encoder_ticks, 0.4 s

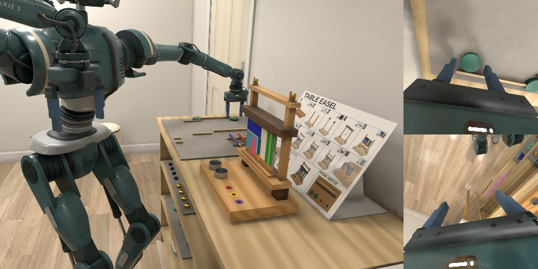R joints -11 125 25 134 122 -74 50, 303 -264 266, 0 0 -100, 0 100 0, 110. L joints 55 88 -85 45 -68 67 -93, 253 760 39, 1 1 -100, -71 -71 -1, 63. Torso joints 393. Base. Camera 887 -739 483, -46 83 -33, 87 49 4
1920,3468,2332,3571,3441,1203,2622,110,2672,3052,1076,2562,1272,2815,995,63,393,0,0,2048

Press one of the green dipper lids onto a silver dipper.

1920,3468,2332,3571,3441,1203,2622,110,2646,3034,1062,2547,1302,2785,985,63,393,0,0,2048
